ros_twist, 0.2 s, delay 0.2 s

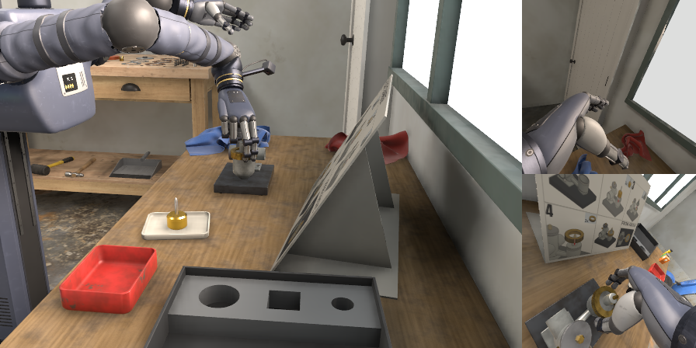R 554 -83 90, 1 0 -100, 42 -91 0, 65, tips 15 7 124, 24 87 125, 7 87 125, -10 40 66, -21 39 59. L 489 242 346, 86 -15 -50, -29 -93 -23, 96, tips 15 12 123, 21 -106 124, 4 -106 125, -13 -107 122, -28 -104 102. Base. Camera 719 -1099 396, -12 94 -33, 99 13 1

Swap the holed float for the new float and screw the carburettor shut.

right_twist: {linear: {x: 0.000, y: 0.003, z: -0.002}, angular: {x: 0.00, y: -0.02, z: -0.03}}
right_gripper: {position: 0.065}
right_thumb: {thumb_x: 0.000, thumb_y: 0.000, thumb_z: 0.000}
right_index: {index_x: 0.000, index_y: 0.000, index_z: 0.000}
right_middle: {middle_x: 0.000, middle_y: 0.000, middle_z: 0.000}
right_ring: {ring_x: 0.000, ring_y: 0.000, ring_z: 0.000}
right_little: {little_x: 0.000, little_y: 0.000, little_z: 0.000}
left_twist: {linear: {x: 0.000, y: 0.000, z: 0.000}, angular: {x: 0.00, y: 0.00, z: 0.00}}
left_gripper: {position: 0.096}
left_thumb: {thumb_x: 0.000, thumb_y: 0.000, thumb_z: 0.000}
left_index: {index_x: 0.000, index_y: 0.000, index_z: 0.000}
left_middle: {middle_x: 0.000, middle_y: 0.000, middle_z: 0.000}
left_ring: {ring_x: 0.000, ring_y: 0.000, ring_z: 0.000}
left_little: {little_x: 0.000, little_y: 0.000, little_z: 0.000}
cmd_vel: {linear: {x: 0.000, y: 0.000}, angular: {z: 0.00}}
